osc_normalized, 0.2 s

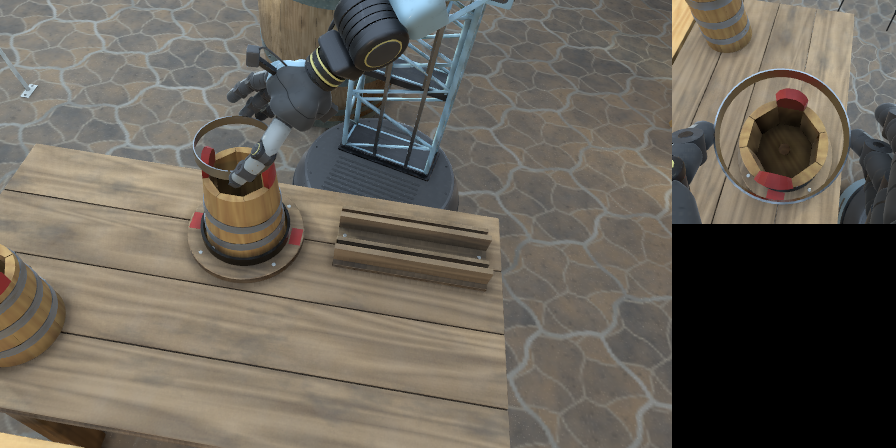R 697 -87 1029, 30 -59 -75, -91 -41 -5, 129, tips 0 -78 177, 30 94 176, 0 74 180, -30 97 176. Base. Camera 1201 246 1630, -56 -18 -81, -39 92 7

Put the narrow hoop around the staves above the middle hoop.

[0.000, 0.001, -0.100, 0.000, 0.000, 0.000, -0.50, 0.000, 0.000, 0.000, 0.000, 0.000, 0.000, 0.000, 0.000, 0.000, 0.000, 0.000, 0.000, 0.000, 0.000, 0.000]
